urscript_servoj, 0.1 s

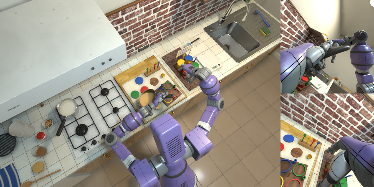R joints 101 68 -26 102 71 -105 24, 480 -398 328, 7 -1 -100, 99 -8 7, 96, tips 15 -12 123, 24 101 126, 6 107 125, -10 40 66. L joints 95 18 -77 107 67 1 70, 388 -233 285, -46 -88 -10, -76 45 -47, 0, tips 66 -95 79, 22 -41 65, 5 -37 60, -12 -43 60. Torso joints 438. Base. Camera 114 193 1411, 34 -20 -92, -51 -86 1
servoj([1.7602, 1.1801, -0.4454, 1.7720, 1.2342, -1.8382, 0.4107]) # right
rq_move(0) # right
set_thumb([0.015, -0.012, 0.123]) # right
set_index([0.024, 0.101, 0.126]) # right
set_middle([0.006, 0.107, 0.125]) # right
set_ring([-0.010, 0.040, 0.066]) # right
servoj([1.6540, 0.3196, -1.3474, 1.8660, 1.1692, 0.0107, 1.2151]) # left
rq_move(255) # left
set_thumb([0.066, -0.095, 0.079]) # left
set_index([0.022, -0.041, 0.065]) # left
set_middle([0.005, -0.037, 0.060]) # left
set_ring([-0.012, -0.043, 0.060]) # left
set_torso([0.438])
set_base([0.000, 0.000, 0.0000])

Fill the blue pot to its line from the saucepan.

servoj([1.7592, 1.1812, -0.4447, 1.7735, 1.2352, -1.8380, 0.4115]) # right
set_index([0.024, 0.105, 0.125]) # right
set_ring([-0.010, 0.040, 0.065]) # right
servoj([1.6772, 0.3219, -1.3531, 1.8683, 1.1692, -0.0066, 1.2151]) # left
set_thumb([0.064, -0.096, 0.080]) # left
set_index([0.022, -0.042, 0.061]) # left
set_middle([0.005, -0.041, 0.055]) # left
set_ring([-0.013, -0.045, 0.056]) # left
set_base([0.000, 0.000, 0.0003])
